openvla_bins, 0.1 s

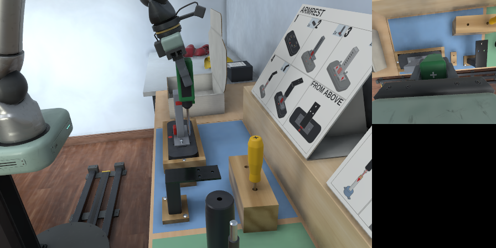R 2 -119 765, 34 84 43, 6 43 -90, 42. Camera 485, -7 -90 -44

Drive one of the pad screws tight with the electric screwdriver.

122 130 136 128 128 128 73
